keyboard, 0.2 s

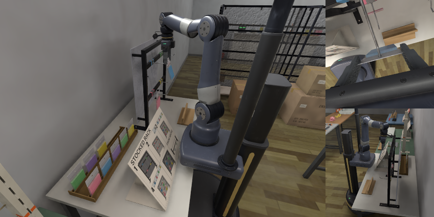R 33 272 997, 5 100 -1, 26 0 96, 81. Base. Camera 749, 1 53 85, 100 -1 0

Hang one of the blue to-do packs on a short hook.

> a6 f6 w1 j1 x4
